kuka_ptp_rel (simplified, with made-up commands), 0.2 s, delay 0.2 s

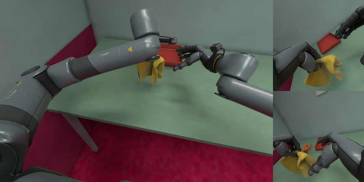R joints 52 73 -60 120 34 -24 114, 615 -56 214, 15 81 -57, 99 -11 10, 96, tips 16 -10 123, 29 103 124, 6 103 125, -18 103 121. L joints 61 44 -49 112 36 -90 68, 625 61 208, 13 0 -99, -99 -1 -13, 1, tips 16 -39 122, 24 -55 124, 6 -57 125, -13 -51 121. Torso joints 581. Base. Head 13 49. Camera 127 17 534, 64 14 -75, 22 -98 0

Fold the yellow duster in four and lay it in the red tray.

R: PTP_REL {A1 -0.33, A2 -1.05, A3 0.49, A4 0.44, A5 -1.36, A6 -2.16, A7 1.31}
R: GRIP(95.7)
L: GRIP(0.0)
